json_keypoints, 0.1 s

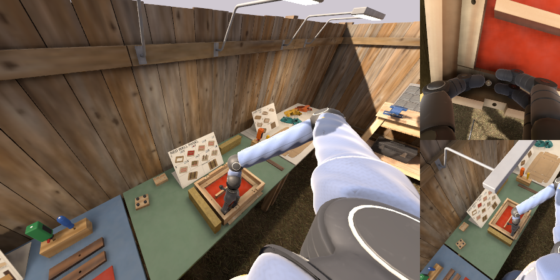R 478 -372 44, -5 5 -100, 35 -93 -6, 18, tips 0 -21 158, 15 20 160, -15 20 160. Base. Camera 133 -50 928, 71 -37 -60, -47 -88 0
{"arm": {"points": [483.9, -377.6, 163.8, 471.5, -354.1, 45.2, 485.1, -389.8, 42.9], "thumb": [0.0, -21.1, 158.3], "index": [15.2, 19.6, 159.8], "middle": [-15.2, 19.8, 160.2]}, "base": [0.0, 0.0, 0.000]}

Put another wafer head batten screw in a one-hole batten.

{"arm": {"points": [485.4, -377.7, 171.3, 473.0, -354.2, 52.7, 486.6, -390.0, 50.4], "thumb": [0.0, -21.3, 158.4], "index": [15.2, 19.8, 159.8], "middle": [-15.2, 19.4, 160.2]}}
